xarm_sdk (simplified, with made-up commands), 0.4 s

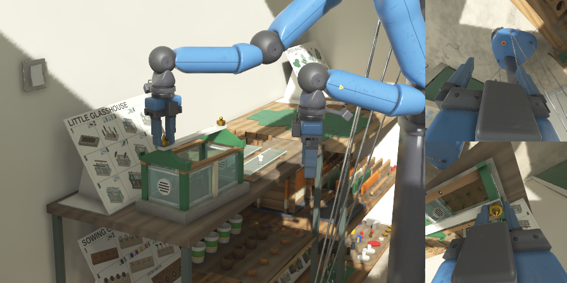R 602 75 224, 0 0 -100, 68 73 0, 35. L 212 251 216, 0 0 -100, 0 -100 0, 94. Base. Camera 338 1846 734, 7 -96 -28, -100 -7 1
right.set_servo_cartesian([601.7, 75.0, 223.6, -180.0, 0.0, 137.2])
right.set_gripper_position(320)
left.set_servo_cartesian([211.6, 251.5, 215.7, 180.0, 0.0, -0.1])
left.set_gripper_position(850)
base.move(0.0, 0.0, 0.0)

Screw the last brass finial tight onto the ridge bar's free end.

right.set_servo_cartesian([601.5, 75.0, 223.9, -180.0, 0.0, 137.1])
right.set_gripper_position(3)
left.set_servo_cartesian([211.5, 251.5, 215.7, 180.0, 0.0, -0.1])
base.move(0.0, -0.2, 0.0)
